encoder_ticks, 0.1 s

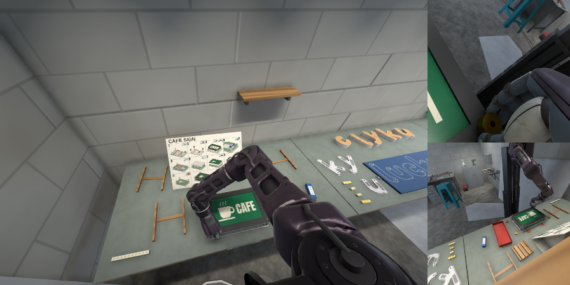R joints 67 27 -123 82 -76 70 42, 323 -145 898, 0 1 -100, -99 -14 0, 19, tips 14 21 104, 20 53 105, 5 51 104, -9 34 53, -18 33 48. Torso joints 880. Base. Head -28 42. Camera 125 -42 1608, 66 -34 -67, -47 -89 0
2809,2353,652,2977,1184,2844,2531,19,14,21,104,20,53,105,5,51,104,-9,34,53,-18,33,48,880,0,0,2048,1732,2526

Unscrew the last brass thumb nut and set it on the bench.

2838,2279,582,3024,1062,2897,2411,3,13,35,100,19,44,103,5,45,102,-8,34,52,-17,33,46,880,0,0,2048,1733,2526
